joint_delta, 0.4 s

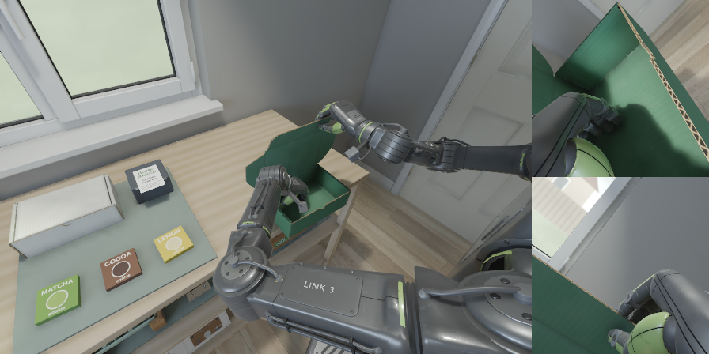R joints 50 23 -62 122 -24 -87 64, 540 -59 1054, 77 -4 -64, 64 -3 77, 0, tips 14 41 123, 21 53 125, 2 52 126, -14 53 123, -28 49 109. L joints 61 31 -77 83 86 -50 -48, 509 48 797, 16 0 -99, -6 100 -1, 81, tips 13 1 124, 21 -95 125, 4 -94 125, -13 -95 121, -27 -95 107. Torso joints 405. Base. Camera 133 454 1425, 58 -45 -68, -60 -80 2

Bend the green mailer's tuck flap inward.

R430530408471229565633501t507537478i499477487m504485491r503489495l500500500 L482500502483515509468499t502499500i500501500m501501500r500500500l500499500 B500500500
